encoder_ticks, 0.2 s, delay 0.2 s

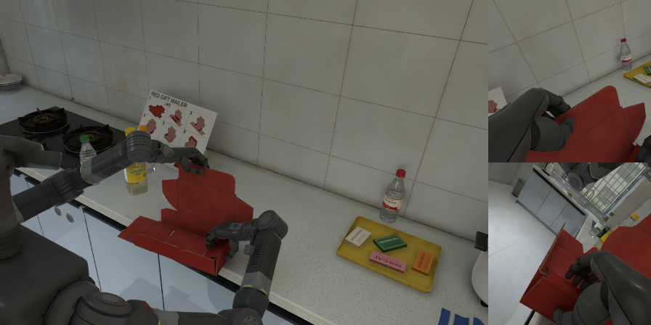R joints 56 31 -27 72 98 -94 -70, 530 -172 852, -3 32 -95, -8 94 32, 47, tips 15 15 124, 22 79 125, 4 75 125, -13 75 122, -27 76 109. L joints 82 14 -52 93 40 -76 58, 606 -49 1052, 23 -39 -89, -94 14 -31, 0, tips 19 -60 115, 21 -72 125, 4 -66 124, -12 -64 121, -27 -83 110. Torso joints 218. Base. Camera -220 -642 1702, 76 40 -51, 49 -87 4
2687,2398,1739,2866,3161,975,1254,47,15,15,124,22,79,125,4,75,125,-13,75,122,-27,76,109,2986,2210,1452,3106,2499,1179,2706,0,19,-60,115,21,-72,125,4,-66,124,-12,-64,121,-27,-83,110,218,0,0,2048

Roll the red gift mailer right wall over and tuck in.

2706,2397,1706,2865,3120,963,1251,35,15,25,124,21,73,125,4,76,125,-13,72,122,-27,73,109,2981,2209,1449,3100,2503,1178,2703,0,13,-76,103,21,-51,119,5,-54,119,-12,-63,121,-27,-83,110,217,0,0,2048
